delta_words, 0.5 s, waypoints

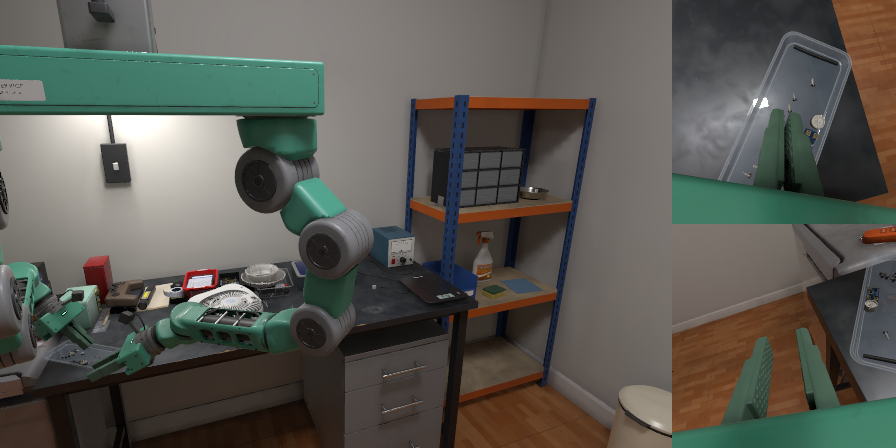R -565 573 762, -88 40 -24, -27 0 96, 26. L -654 595 899, 59 80 3, -7 10 -99, 4. Base. Camera 623, 0 27 96, 100 0 0

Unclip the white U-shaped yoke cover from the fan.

R right 0 tipaway 0 L left 9 down 7 near 1 tipaway 6 cw 12 tipleft 38 close 4 B500500500
